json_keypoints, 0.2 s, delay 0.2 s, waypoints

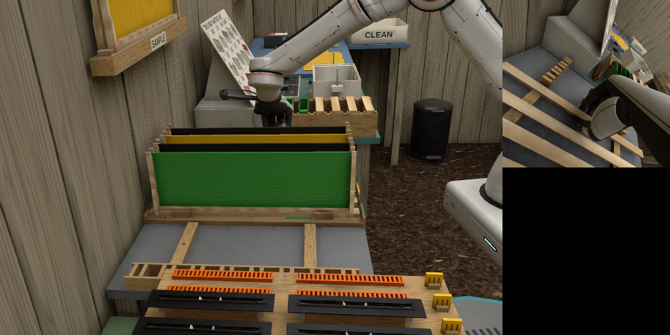R 588 -399 12, 0 0 -100, -19 -98 0, 14, tips 21 49 176, 34 84 178, 9 84 177, -14 57 87, -30 57 78. Base. Camera 703 847 537, -5 -91 -42, -100 8 -5
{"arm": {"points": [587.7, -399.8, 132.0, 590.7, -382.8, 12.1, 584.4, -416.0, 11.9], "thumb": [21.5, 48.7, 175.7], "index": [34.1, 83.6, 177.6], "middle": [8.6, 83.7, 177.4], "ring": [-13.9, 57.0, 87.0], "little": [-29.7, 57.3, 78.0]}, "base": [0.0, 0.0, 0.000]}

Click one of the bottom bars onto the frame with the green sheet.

{"arm": {"points": [590.9, -385.7, 187.9, 592.8, -376.1, 67.8, 588.6, -396.7, 68.0], "thumb": [23.3, 64.9, 170.3], "index": [32.5, 75.1, 174.8], "middle": [8.3, 76.8, 174.1], "ring": [-13.8, 58.6, 81.3], "little": [-29.9, 58.9, 73.5]}, "base": [-0.4, -0.2, 0.000]}
